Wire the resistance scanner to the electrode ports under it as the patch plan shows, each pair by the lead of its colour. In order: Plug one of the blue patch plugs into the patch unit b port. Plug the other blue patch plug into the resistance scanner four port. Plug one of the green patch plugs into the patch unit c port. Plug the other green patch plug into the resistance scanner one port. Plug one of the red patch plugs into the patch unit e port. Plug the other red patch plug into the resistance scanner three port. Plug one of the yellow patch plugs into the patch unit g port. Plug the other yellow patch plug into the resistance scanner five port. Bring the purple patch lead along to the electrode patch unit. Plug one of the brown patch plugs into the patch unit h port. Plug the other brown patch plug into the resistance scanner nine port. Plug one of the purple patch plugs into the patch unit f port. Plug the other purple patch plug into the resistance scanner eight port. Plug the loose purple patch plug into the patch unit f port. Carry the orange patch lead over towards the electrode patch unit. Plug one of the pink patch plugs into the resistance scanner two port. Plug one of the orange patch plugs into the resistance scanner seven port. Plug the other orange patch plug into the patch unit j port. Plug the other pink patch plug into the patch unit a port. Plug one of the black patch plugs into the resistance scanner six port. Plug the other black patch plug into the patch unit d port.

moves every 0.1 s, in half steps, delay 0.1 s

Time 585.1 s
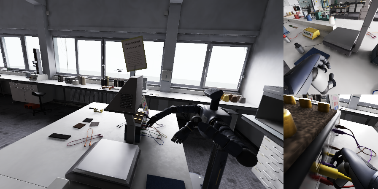C514 R522676565456590505524507597001t515535606i518557608m507545562r490543556l478542551e602620581 L568629446475588541574490566007t517468607i518437608m506456574r490460566l478461559e650610386

R500500500t500498500i500502500
R508498499t501496502i500503500
R522492495t500495501i499503500
R553484488i500503500
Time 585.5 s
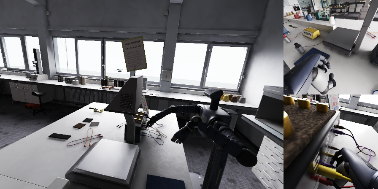C514 R523676564456590505524507597005t515532607i518559608m507545562r490543556l478542551e602619582 L567629447475588541574490566007t517468607i518437608m506456574r490460566l478461559e650610386

R581474486t501499499i500503499m500499503r500498502l500499502
R597468486500498500500t502501499m500498507r500499503l500499503e510472567
R601462488500494500500m500499508r500498506l501498506e510446559 Le498500500
R595448503502486502500t502501500m500499507r500499504l501499503e516414556
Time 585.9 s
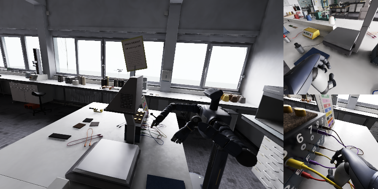C514 R540670561455589504523507597008t516531606i518563608m507544567r490542558l478541553e603615594 L567629447475588541574490566007t517468607i518437608m506456574r490460566l478461559e650610386

R588434520506480501500m500500505l501498504e526392557
R579430541506474499500r500500502l501499503e541386563 L502500500
R571434561504472499500e557396577
R564444578502474500500m500500501r500500502l500500502e570430595
